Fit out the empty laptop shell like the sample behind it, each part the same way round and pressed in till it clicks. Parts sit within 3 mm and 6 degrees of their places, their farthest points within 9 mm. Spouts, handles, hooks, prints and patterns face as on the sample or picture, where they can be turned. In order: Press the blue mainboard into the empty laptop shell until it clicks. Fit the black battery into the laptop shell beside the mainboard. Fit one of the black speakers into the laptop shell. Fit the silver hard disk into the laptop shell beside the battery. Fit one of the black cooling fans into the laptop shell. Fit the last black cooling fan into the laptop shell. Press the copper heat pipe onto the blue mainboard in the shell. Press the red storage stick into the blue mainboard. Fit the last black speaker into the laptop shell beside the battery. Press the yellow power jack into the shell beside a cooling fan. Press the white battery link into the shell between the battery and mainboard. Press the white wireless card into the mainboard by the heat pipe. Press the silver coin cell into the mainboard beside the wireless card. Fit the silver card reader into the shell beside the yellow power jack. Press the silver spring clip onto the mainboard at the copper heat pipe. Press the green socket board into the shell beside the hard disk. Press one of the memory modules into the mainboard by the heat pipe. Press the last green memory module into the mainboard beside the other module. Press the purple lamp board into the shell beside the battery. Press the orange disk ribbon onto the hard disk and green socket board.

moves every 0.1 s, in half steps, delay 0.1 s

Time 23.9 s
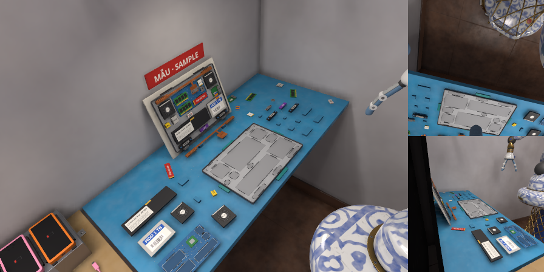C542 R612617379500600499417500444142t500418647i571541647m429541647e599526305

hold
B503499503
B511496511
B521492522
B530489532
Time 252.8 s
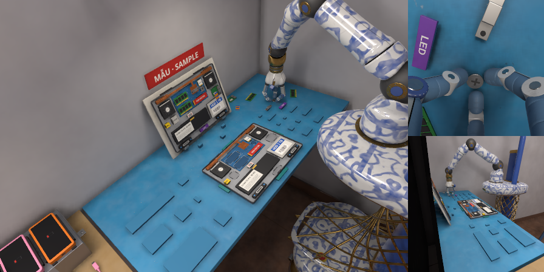C542 R561691515500600499436501577021t500481647i516510646m484510646e575569462

Rt500505500i496497500m504498500
hold
Rt500505500i496497500m504498500
Rt500505500i496498500m504498500
Rt500505500i496498500m504497500
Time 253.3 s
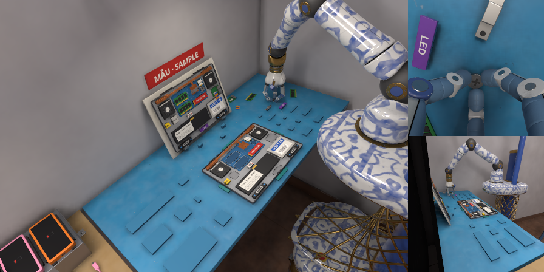C542 R561691515500600499436501577013t500486647i513507647m487508646e575569462

Rt500500499i495498500m499500500
Rt500503498i497498498m503498498
Rt500506497i493496496m507496496
hold
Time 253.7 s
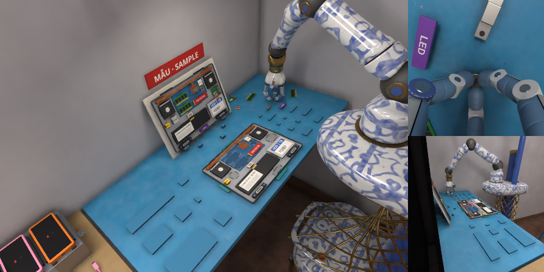C542 R561691515500600499436501577008t500489646i510505647m488507646e575568462

hold
R501498499
R500490497
R495480488m506496497
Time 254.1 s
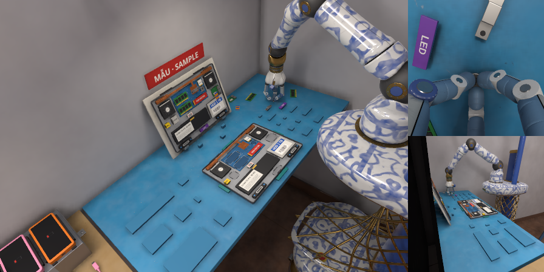C542 R561691515500600499436501577005t500490646i509505646m490506646e575568462

R490474477
R481470458500502500500
R471470442500504500500
R464472425500504500500
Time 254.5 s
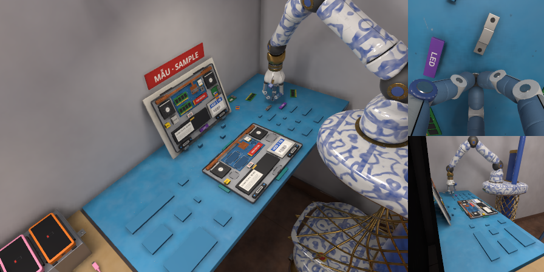C542 R558685508500600499436500577005t500490646i509505646m490506646e574563457

R457478412500504500500e476466435
R455486406
R453494404499504499500
R456498405497504500500
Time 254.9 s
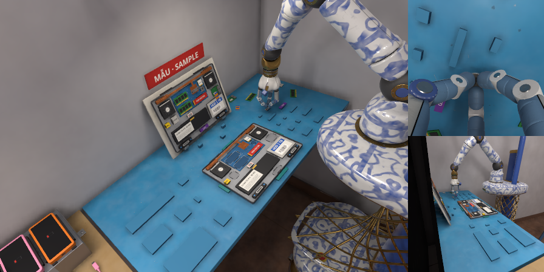C542 R548681489500600500438500579005t500490646i509505646m490506646e570555444

R455500406
R453502404500502500500
R453504404500504500500
R455506403497504500500
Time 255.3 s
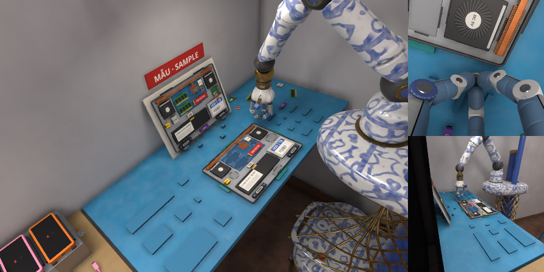C542 R539681468500600500440500580005t500490646i509505646m490506646e566552431

R456510407497504500500
R463516420
R470518438500502500500
R479514457
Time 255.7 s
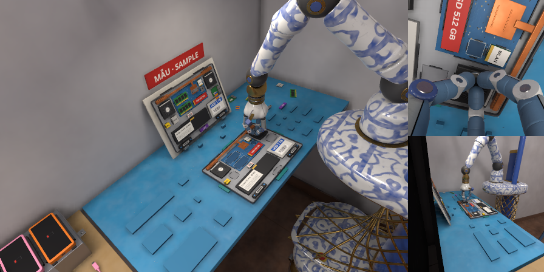C542 R530684449500600499442501582005t500490646i509505646m490506646e561552420

R487510474499502501500
R495504488
hold
hold
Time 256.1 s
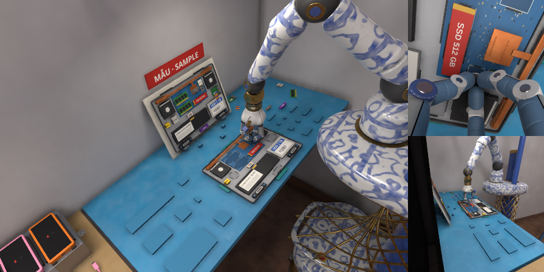C542 R527686444500600499443501582005t500490646i509505646m490506646e559554416

R500500500
hold
R500506500501500499500
R500510500
R499510499
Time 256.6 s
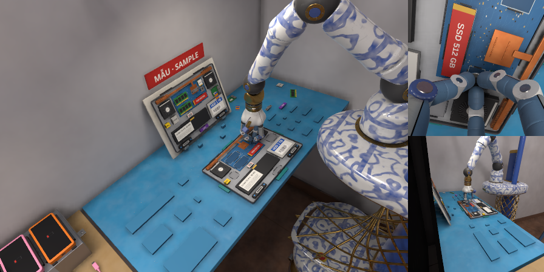C542 R527687444500600499443501582005t500490646i509505646m490506646e559554416

R500508500
R500506500
Rt500504498
Rt500502499i497499498m504498498
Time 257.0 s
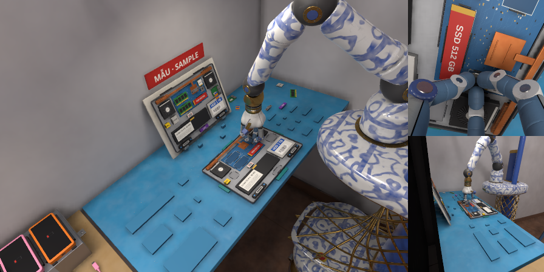C542 R527688444501600499443501582005t500490646i509505646m490506646e558556416

Rt500497500i501501500m500500499
Rt500494500i505503500m497502500
Rt500494501i505503501m496502501
Rt500495501
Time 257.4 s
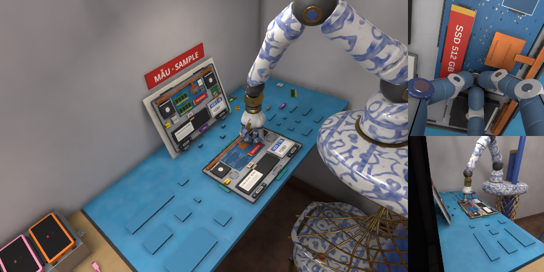C542 R527688444500600499443501582010t500486646i511506646m489507646e558556416

Rt500498501
hold
R500498500
R500494500t500501500
R500490497t500501500
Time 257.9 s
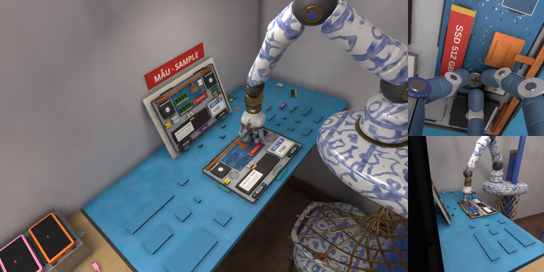C542 R527688444500600499443501582016t500484647i514508647m486508647e558556416

hold
hold
hold
R500500500500494500500t500503500i497499500m503498500
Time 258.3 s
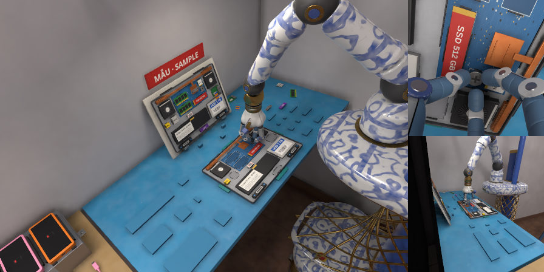C542 R527687444500600499443501582015t500485647i514508647m486508647e559555416

R501500499500490500500t500506500i495498500m505497500
Ri495497500e499502496
R500500500500498500500t500506500i495497500m505497500
R500502500t500506500i495497500m505497500
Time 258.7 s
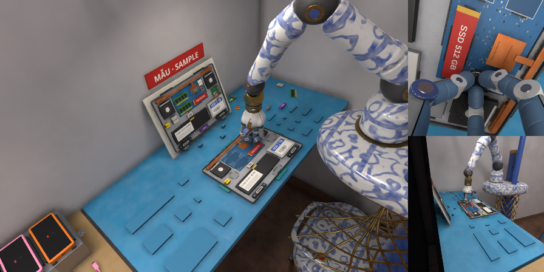C542 R527687443500600499440501580005t500490647i510506647m490506647e559555415

Rt500505500i495497500m505497500
R501504501t500503498i496497498m504498498
R500504500t500506497i493496496m507496496
R500504500500506500500t500509495i489494493m511494493
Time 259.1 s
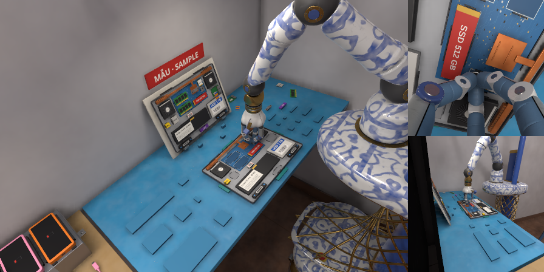C542 R527688444500600499439501580000t500493647i507504648m493504647e558555415

R500504500500510500500t500517491i480488486m520488486
R500506500500508500500t500523485i472484477m528484477
R500506500i473484478m527484478
R500512500
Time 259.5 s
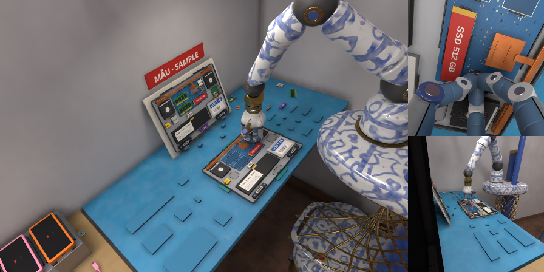C542 R527688444500600499444501583000t500495646i505504647m495504646e558556415

R500518500
R500524500
R500528500
R500530500
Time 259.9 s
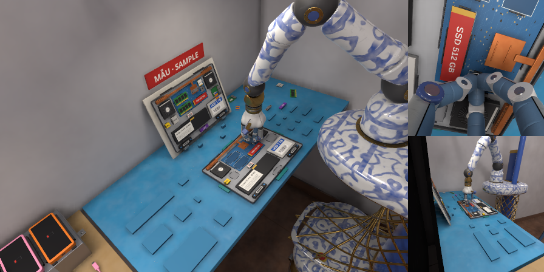C542 R527688444500600500444500583000t500495646i505504646m495504646e558556415

R500528500
R500520500
R500512500t500521486m526485479
R500504500t500514491i482489486m519489486
R500494500t500500497i497497495m504497495
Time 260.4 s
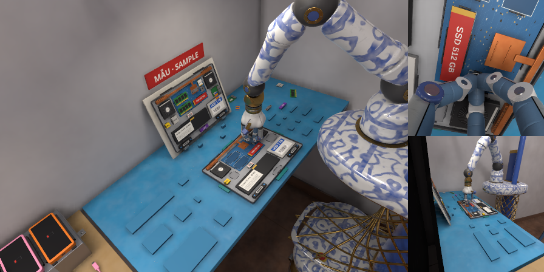C542 R527688444500600499444501583000t500495646i505504646m495504646e558556415

R500488500t500490500i508504500m493504500
R503488500t500490501i508505501m492505501
R503492500t500492501
hold
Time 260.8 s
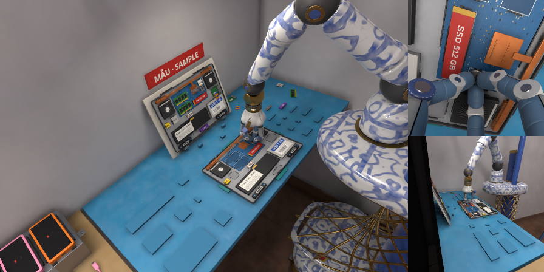C542 R527687444500600499444501583008t500487646i510506646m490506646e559555415

Ri502501500m498501500
hold
hold
R500494500
R500490503t500497500i503501500m497501500
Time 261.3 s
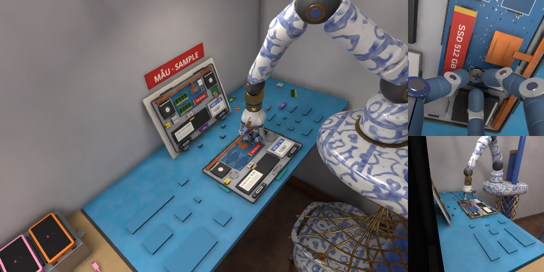C542 R528686444500600499444501583017t500483646i514508646m486508647e559554415

R505488512500494500500t500491500i508504500m492504500
R510488523500488500500t500491500i508505500m492505500
R519490542500482500500
R527492559500478500500
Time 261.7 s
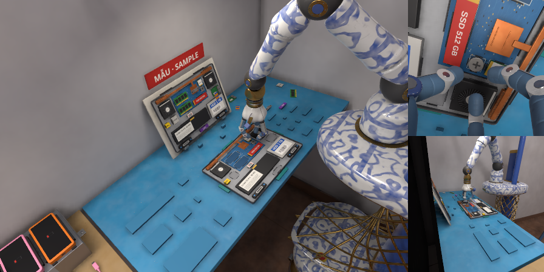C542 R529683447500600499439501579032t500475646i521512646m479512646e561553416

R536494578500474500500m498501500
R541494590500474500500
R545494594501474499500
R547494596501474499500
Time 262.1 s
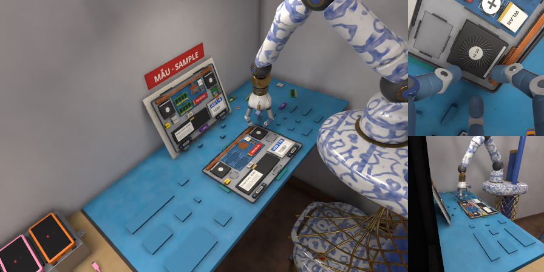C542 R537682465500600499425501566037t500474646i523513647m477513647e565552428

R545494597500474500500
R545494597500474500500e526510558
R545496597500474500500e523514555
R544498595503474500500
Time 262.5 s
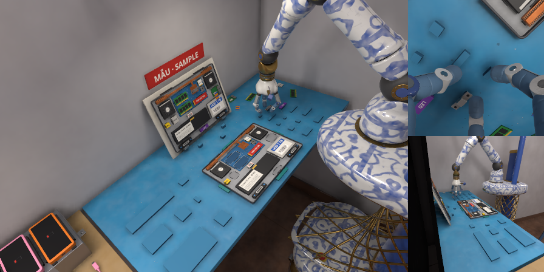C542 R547681486500600499413501549037t500474646i523513647m477514647e571553442

R545500597503474500500
R545502597500474500500
R545504594500474500500
R544504595501474501500
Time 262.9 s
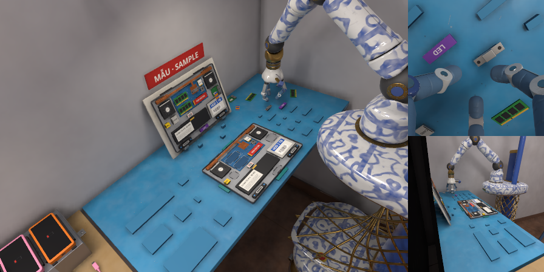C542 R556681507500600499405501531037t500474646i523513647m477514647e577558455

R545504597503474500500
R545504597501474499500
R545506594500474500500
R543508591501474501500
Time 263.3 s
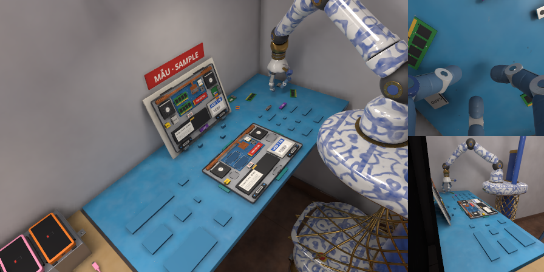C542 R566682528500600499401500512037t500474646i523513647m477514647e585566468

R537506580503474500500
R528506564503474500500
R519506542501480501500
R514506528500488500500
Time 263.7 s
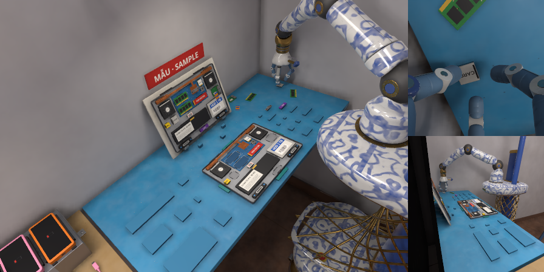C542 R573684544500600499400500492037t500474646i523513647m477514647e592577478

R506502513
hold
hold
R500500500
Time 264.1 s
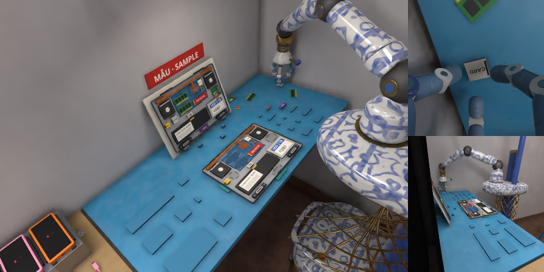C542 R575684547500600499401500489037t500474646i523513647m477514647e594580480

hold
R500504500
R500514500
R500522500
R500524500
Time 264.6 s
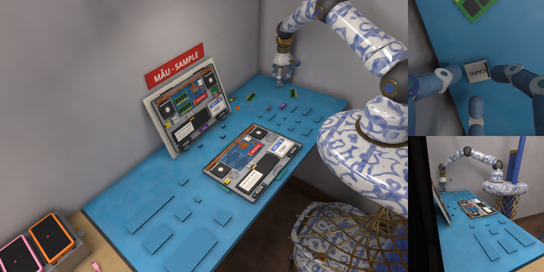C542 R575686547500600499401500489037t500474646i523513647m477514647e594581480

R500522500
R500518500501498501500
R500512500
R500506500
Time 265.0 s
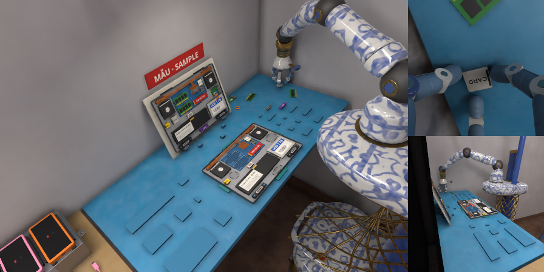C542 R575691547500600499401499488037t500474646i523513647m477514647e594584481

R500504500
hold
hold
R500498500t500502500i498498500m502499500
Rt500504500i496497500m504497500
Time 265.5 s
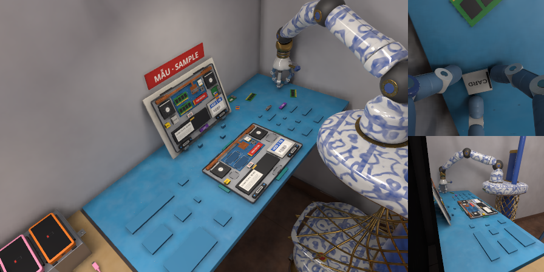C542 R575691547499600499401499488037t500474646i523513647m477514647e594584481

Rt500504500
Rt500504500i496498500m504497500
Rt500499500i499500500m502499500
Rt500503499i496497498m504498498
Rt500504498i494496497m506497497
Rt500505498
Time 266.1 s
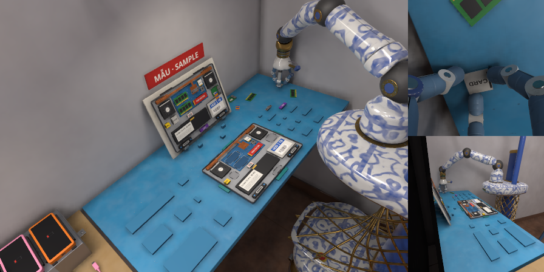C542 R575691547499600499401499488028t500478646i519511646m481511646e594584481

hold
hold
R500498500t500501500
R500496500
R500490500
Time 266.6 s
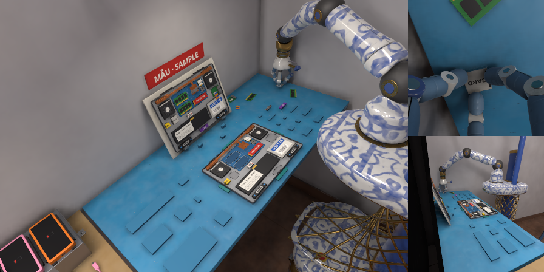C542 R575691547499600499401499488023t500481645i517509645m483510645e594584481

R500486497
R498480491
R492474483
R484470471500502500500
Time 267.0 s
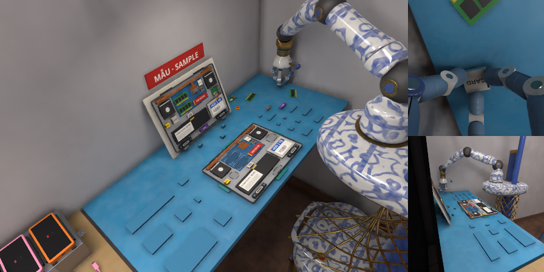C542 R574688546499600499401499488022t500480645i516509645m484510645e594582480

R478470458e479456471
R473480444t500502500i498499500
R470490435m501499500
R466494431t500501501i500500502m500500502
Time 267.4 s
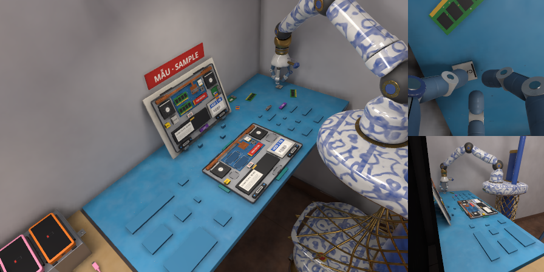C542 R570683537499600500401499489018t500482645i514508644m486509644e590572474

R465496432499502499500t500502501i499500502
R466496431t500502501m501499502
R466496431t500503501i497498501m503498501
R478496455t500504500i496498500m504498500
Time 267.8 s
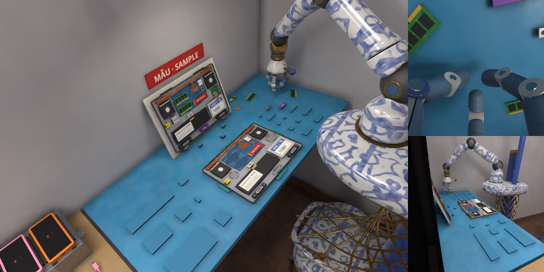C542 R563682522500600500401500490016t500484646i513508646m486508646e585564466

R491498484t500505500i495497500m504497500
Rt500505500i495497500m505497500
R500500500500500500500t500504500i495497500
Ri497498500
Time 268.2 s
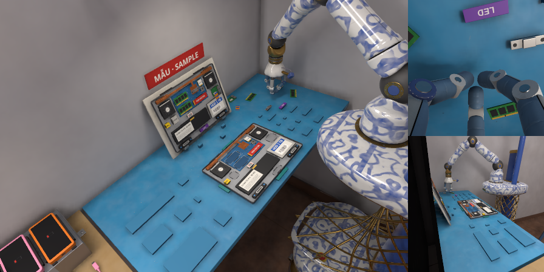C542 R560681516500600499401500490005t500489646i509505647m490506647e584561463

R503500503500504500500t500493500i507504500m494504500
R504500510500510500500t500487500i513507499m489507500
R509502519500520500500t500484500i515509499m486508500
R514502528500528500500
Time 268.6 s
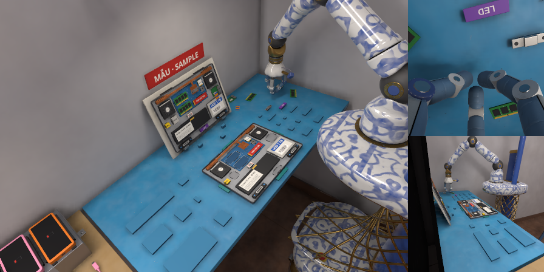C542 R560681517500600500400500493013t500485647i512507647m488507647e584562463

R518504538500534500500
R522504545500534500500
R525504551500534500500
R524504553500536500500
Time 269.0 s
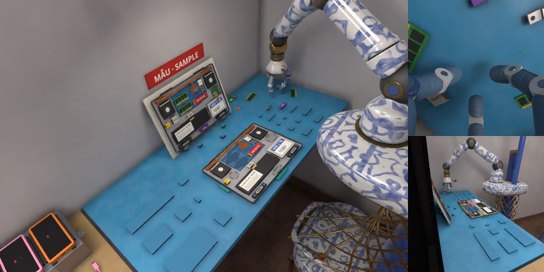C542 R564682525500600499401500517036t500474647i522513646m478513647e584566467

R525504551500534500500
R525504551501534501500
R521504546501534501500
R519502539500534500500
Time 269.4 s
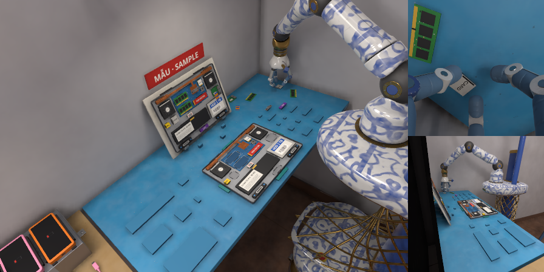C542 R569683536500600499409501542036t500474647i523513646m477513647e586573472

R514502528501530499500
R508504517501520499500
R504504510501510501500
R503502503501504501500
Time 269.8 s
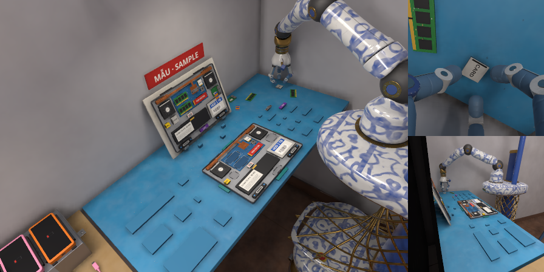C542 R572684543501600499420501560036t500474647i523513646m477513647e586578475

hold
hold
R500502500
R500510500
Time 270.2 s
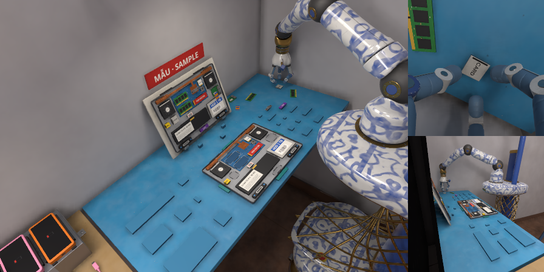C542 R573684543500600500422500562036t500474647i523513646m477513647e587578476

R500516500
R500522500
R500522500
R500520500
